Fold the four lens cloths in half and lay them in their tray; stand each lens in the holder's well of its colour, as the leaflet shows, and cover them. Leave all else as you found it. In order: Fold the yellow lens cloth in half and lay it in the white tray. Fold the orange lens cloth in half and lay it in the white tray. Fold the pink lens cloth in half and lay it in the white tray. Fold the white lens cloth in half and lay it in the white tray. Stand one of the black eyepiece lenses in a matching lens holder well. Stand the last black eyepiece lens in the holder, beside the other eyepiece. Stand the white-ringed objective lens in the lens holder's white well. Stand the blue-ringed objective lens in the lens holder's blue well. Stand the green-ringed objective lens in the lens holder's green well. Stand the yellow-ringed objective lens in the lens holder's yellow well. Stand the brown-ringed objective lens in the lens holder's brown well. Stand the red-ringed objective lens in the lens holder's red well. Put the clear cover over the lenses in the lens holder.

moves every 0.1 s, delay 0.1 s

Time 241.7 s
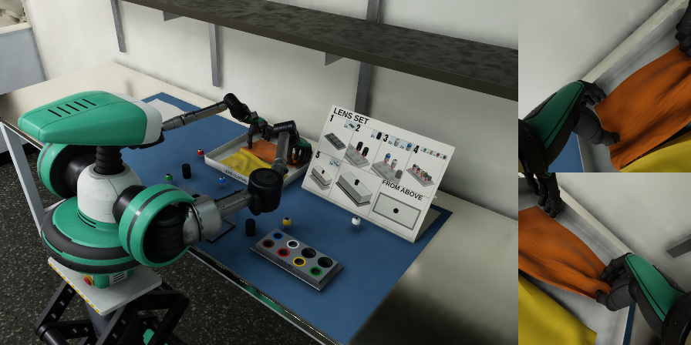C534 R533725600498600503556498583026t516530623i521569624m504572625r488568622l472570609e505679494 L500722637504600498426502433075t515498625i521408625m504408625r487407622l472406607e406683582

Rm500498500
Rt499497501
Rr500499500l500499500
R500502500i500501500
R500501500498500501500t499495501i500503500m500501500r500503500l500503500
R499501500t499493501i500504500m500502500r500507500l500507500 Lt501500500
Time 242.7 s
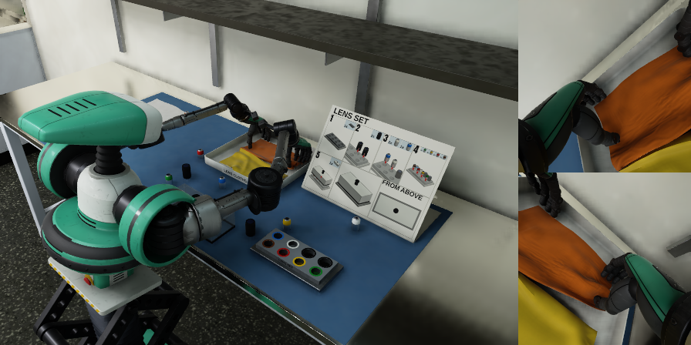C534 R532725599497600502556500583042t515519624i521576625m504576625r488576622l472578610e505679494 L500723637504600498426502433076t515499624i521408625m504408625r487407622l472406607e406683582

R498501497t500488500i500507500m500509500r500507500l501506500
R498501497t500493500i500503500m500505500r500503500l500503500
R499501497t500489500i500507500m501510500r500507500l500507499
R498501497t500494500i500504500m501506500r500504500l500504500
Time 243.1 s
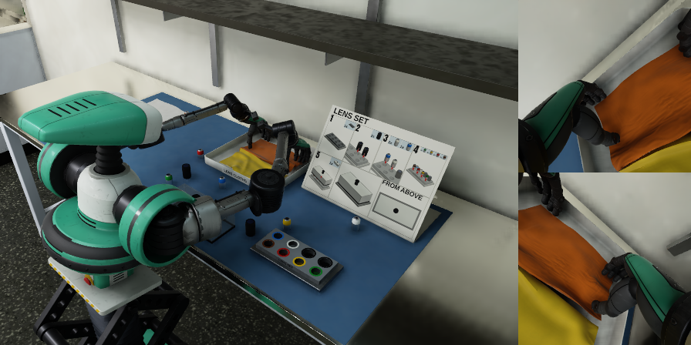C534 R531725598497600502556500583059t515509624i521582625m504584625r487582622l472584610e507679493 L500723637504600498426502433076t515499624i521408625m504408625r487407622l472406607e406683582

R498501497t500490499i500508500m501510500r500508500l501505499 Lt500499500
R498501497i500505500m500507500r500505500l501501500
R498501498t500490499i500507500m500509500r500507500l500506498
R498501498t500491499i500505500m499508500r500505499
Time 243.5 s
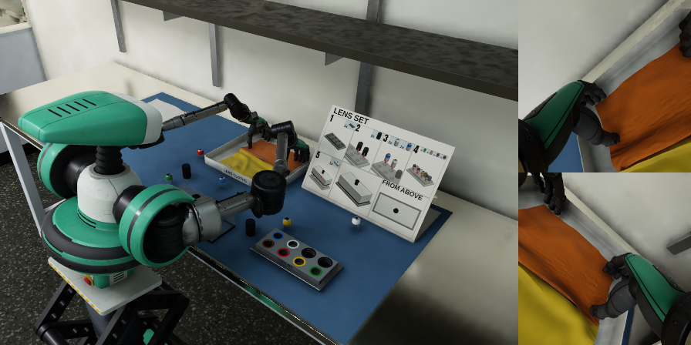C534 R530725597498600502556500583078t515499624i521591626m505594625r487591622l473591609e508679491 L501723637504600498426502433076t515499624i521408625m504408625r487407622l472406607e406683582

R498501497t500491499i500506500m499509500r500506499l499507497
R498500497t500492500i500505500m499507500r500505500l500505498
R499500497t500493500i500505500m500507500r500505500l500505498
R499501498
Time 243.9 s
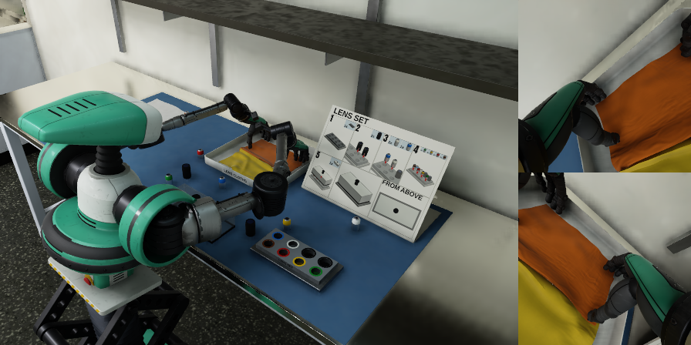C534 R529725596497600502556500583095t515490623i521597626m504603625r487597622l473596606e509679490 L501723637504600498426502433076t515499624i521408625m504408625r487407622l472406607e406683582

R499501498t500499500i500501500m500502500
Rt500511503i500495501m500496501r500497500l500498501
Rt500522504i500490501m500493500
Rt500533504i500485502m500490501r500497500
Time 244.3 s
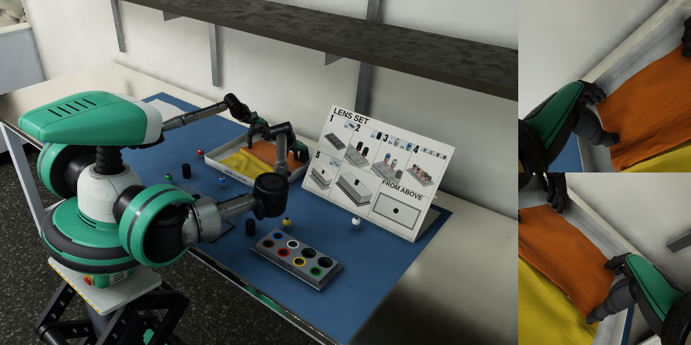C534 R529724595497600501556500583088t515495625i521594626m504602626r487597621l473597606e509679489 L500723637504600498426502433076t515499624i521408625m504408625r487407622l472406607e406683582

Rt501532502i500487501m500492501
Rt501519499i500493500m500495500r500498500l500498501
Rt500477496i500515498m500503499r500504500l500503498
Rt499466495i500517498m500505499
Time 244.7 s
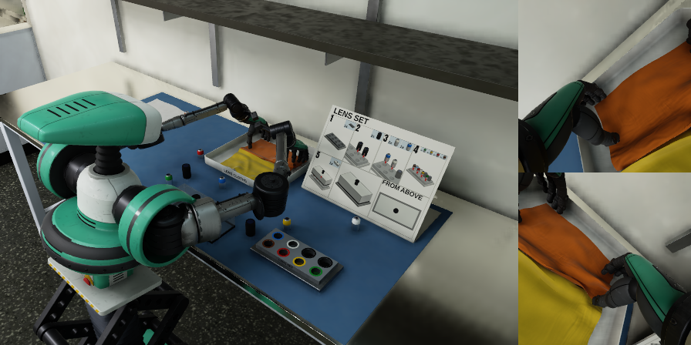C534 R529724595497600501556501583053t516521627i521583627m504594626r487595621l473595607e509679489 L500723637505600498426502433075t515498624i521408625m504408625r487407622l472406607e406683582

Rt499465494
R500502501t500479494
hold
Rt500505502
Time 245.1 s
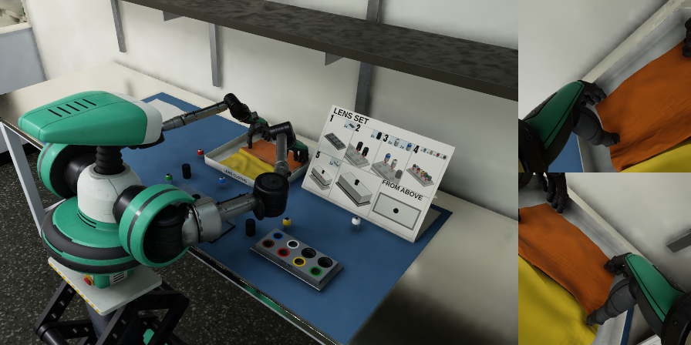C534 R529725595497600502556500583096t515481620i521599625m504599625r487600621l473596606e509680489 L501723637504600498426502433076t515499624i521408625m504408625r487407622l472406607e406683582

Rt500512504
Rt500512504
R500496500501500499500
R500492501i500499500m500499500r500499500l499502499
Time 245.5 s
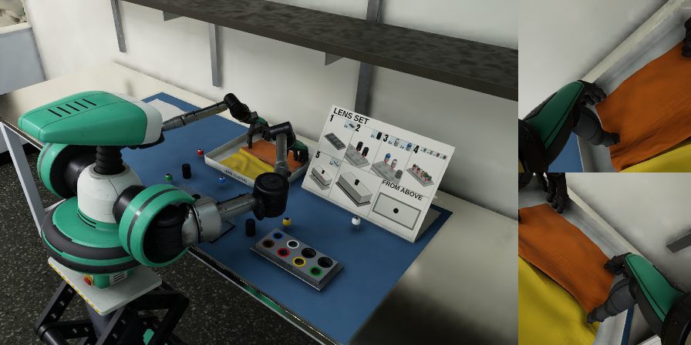C534 R529725595498600502556500583092t515492624i521599625m504599625r487600621l473596606e509679489 L501723637504600498426502433076t515499624i521408625m504408625r487407622l472406607e406683582

R502488503t500502500m500499500l499503499
R504487506501500500500
R506490509t500505501i500497501m500498501r500494500l499498501
R506495511t500501500i500501500m500500501r500500501l500501499
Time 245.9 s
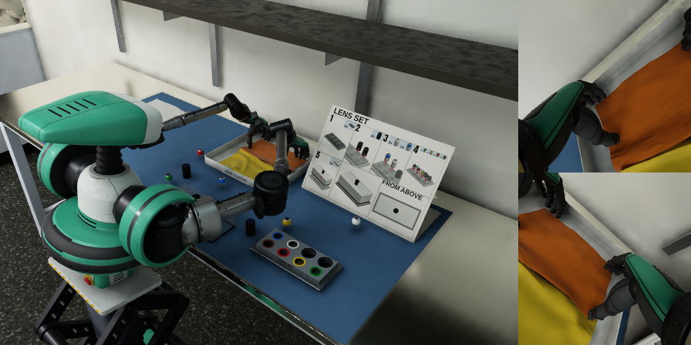C534 R530720597498600503556498583087t515496625i521598626m504598625r487597621l472598606e508678491 L501723637504600498426502433076t515499624i521408625m504408625r487407622l472406607e406683582

R506503512i500501500m500501500r500501500
R505508510m500501499r500503500
R503511506
R502511502500500500500
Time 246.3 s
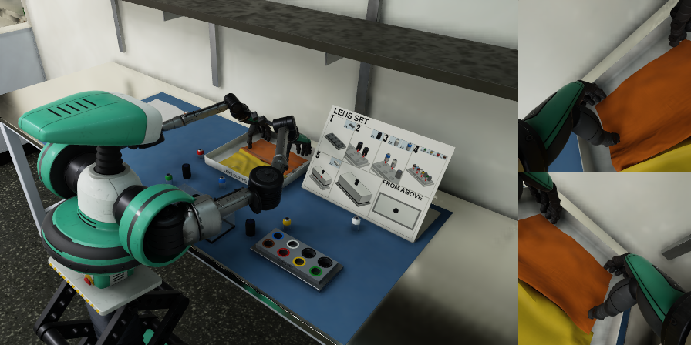C534 R532721601498600503556498583087t515496625i521598626m504598625r487599622l473595607e505678495 L501723637504600498426502433076t515499624i521408625m504408625r487407622l472406607e406683582

R500509501
R500507500
hold
Lt500498501
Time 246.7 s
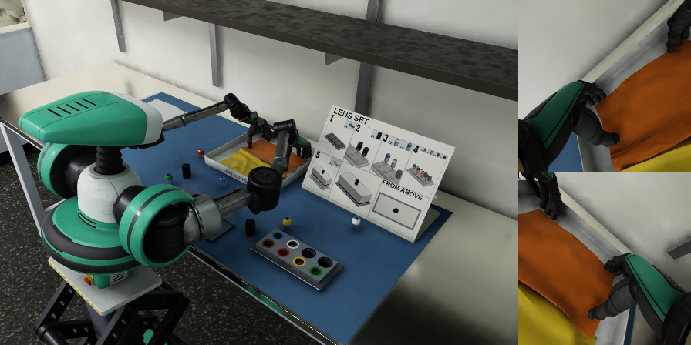C534 R532724601498600503556498583087t515496624i521598626m504599625r487599622l473595607e505679495 L500723637504600498426502433076t515499624i521408625m504408625r487407622l472406607e406683582

Rt500499500
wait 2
Rm500499501l499502499
R501501501t500502500i500499500m500499500r500495500l499500500
R502501502t500506501i500497500m500498500r500494500l499499501
R502501503t500504500i500496500m500496500r500497500l499502499 Lt501499500
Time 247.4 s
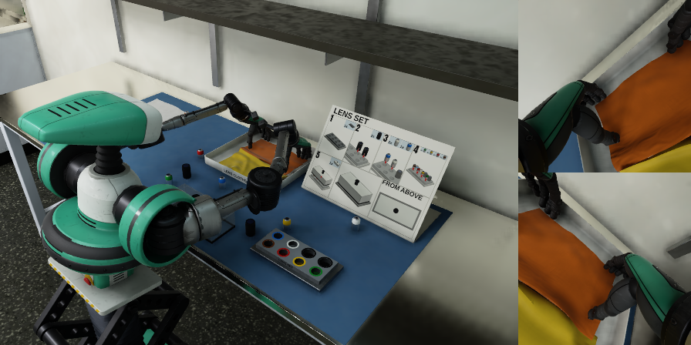C534 R533725601498600503556499583085t515497625i521596626m504597625r487594622l473594608e504679496 L500722637504600498426502433075t515498625i521408625m504408625r487407622l472406607e406683582

R502501503t500504500i500499500m500499500r500498500l499500500
R502501503t500501500i500499500m500498500 Lt501499499
R502501503t500505500i500496500m500495500r500497500l500498501
Ri500496500
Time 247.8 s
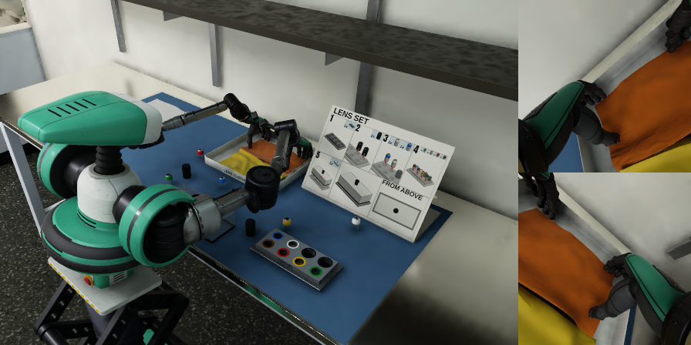C534 R533725602498600503556499583081t515498624i521594626m504594625r487592622l472594608e503679497 L500723637504600498426502433076t515499624i521408625m504408625r487407622l472406607e406683582

R501501502i500496500m500495500r500497500l501498501 Lt500499500
R502501502t500501500i500501500m500499500r500497500l501497501
R502501503t500506501i500498500m500499500r500495500l500495501
R502501503t500509501i500497500m500498500
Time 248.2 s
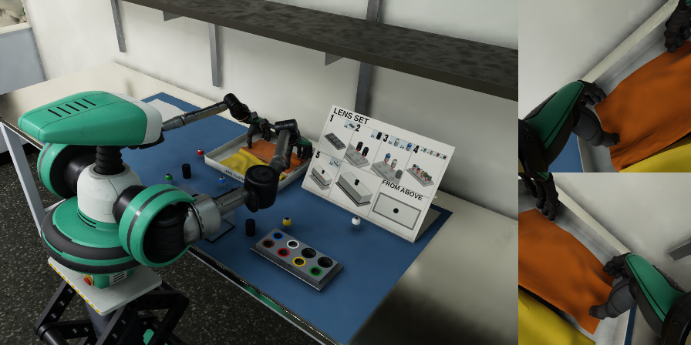C534 R534725603498600503556499583075t515501624i521591626m504590625r487588622l473590609e502679498 L500723637504600498426502433076t515499624i521408625m504408625r487407622l472406607e406683582

Ri500496500 Lt500499501
R501502502r500499500
Rt500506500i500498500m500498500r500498500l500499500
R501502501t500500499i500499500m500499500r500502500l500502500
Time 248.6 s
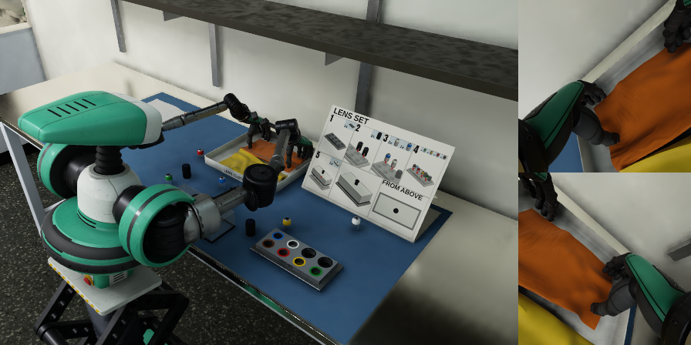C534 R534724603498600503556499583065t515507625i521587626m504588625r487585622l472587609e501679499 L500722637504600498426502433075t515498625i521408625m504408625r487407622l472406607e406683582

Rt501501500i500499500m500498500r500497500l500497500
Rt501505500i500496500m500497500r500496500l500495500
Rr500495500
Rt500504500i500498500r500497500l500498500 Lt501499500
Ri500499500m500498500r500497500l500498500
